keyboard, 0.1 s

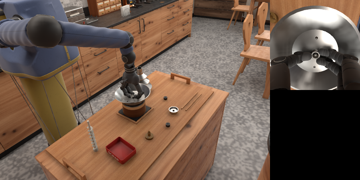R -70 733 1035, 1 100 0, -76 1 64, 15, tips 0 -21 159, 15 19 162, -15 15 160. Base. Camera 863, -4 55 83, 100 8 0

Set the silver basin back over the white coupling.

> d1 w1 i1 q1 x14
